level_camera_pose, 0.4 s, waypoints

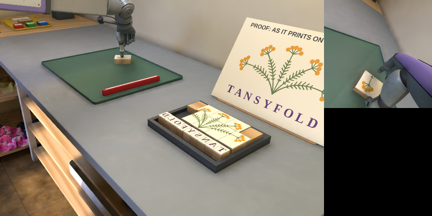R -160 389 1272, 0 100 0, -6 0 100, 39, tips 15 8 122, 16 87 123, 6 36 87, -9 32 79, -18 32 70. Base. Camera 443, 1 46 89, 100 -2 0
R460597568500600500494500600039t500500500i500500500m500500500r500500500l500500500 B500500500

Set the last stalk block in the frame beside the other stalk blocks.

R460602568501600499494501600039t500501500i500499500r500499499l500500501 B500500499
